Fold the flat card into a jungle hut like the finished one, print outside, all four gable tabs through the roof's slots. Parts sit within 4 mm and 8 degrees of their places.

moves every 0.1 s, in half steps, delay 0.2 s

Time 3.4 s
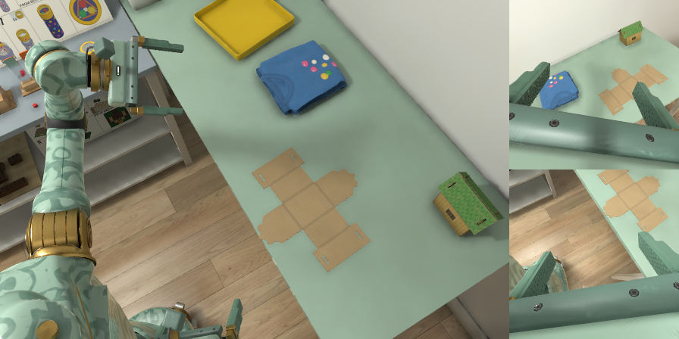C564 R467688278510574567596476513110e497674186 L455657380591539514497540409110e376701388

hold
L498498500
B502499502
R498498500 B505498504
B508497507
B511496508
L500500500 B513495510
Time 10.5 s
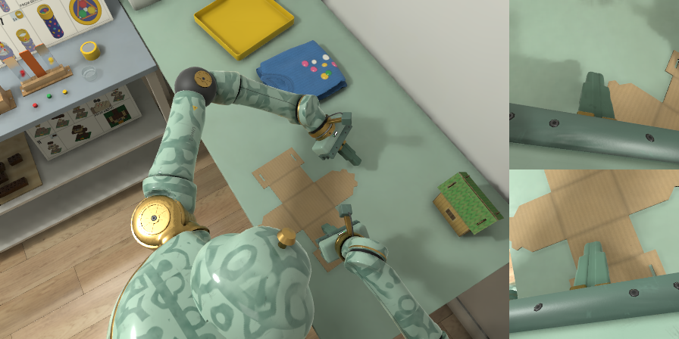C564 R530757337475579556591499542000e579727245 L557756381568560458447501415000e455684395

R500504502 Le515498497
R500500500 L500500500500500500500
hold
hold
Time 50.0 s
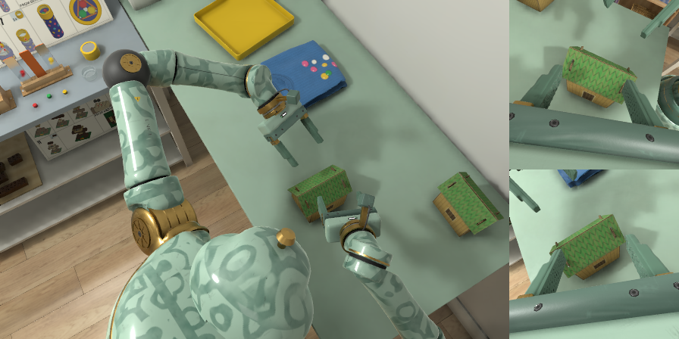C564 R536726345491557582599500511080e576729249 L520726376558557442430500429080e425662389

hold
hold
hold
hold
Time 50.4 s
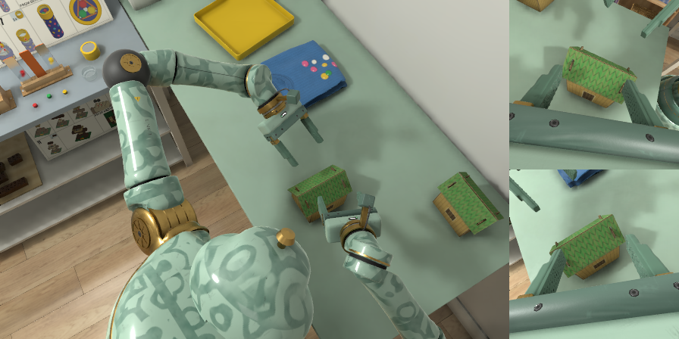C564 R536726345491557582599500511080e576729249 L520726376558557442430500429080e425662389

hold
hold
hold
hold
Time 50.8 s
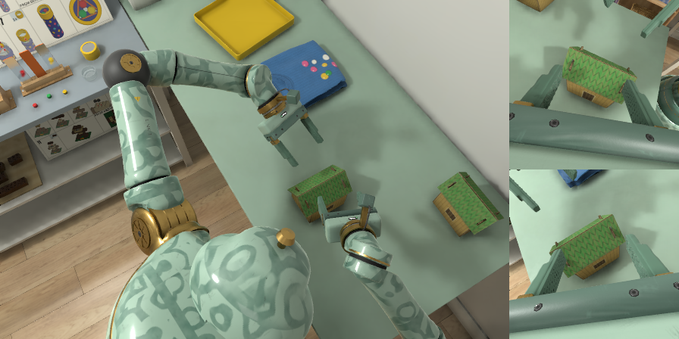C564 R536726345491557582599500511080e576729249 L520726376558557442430500429080e425662389

done
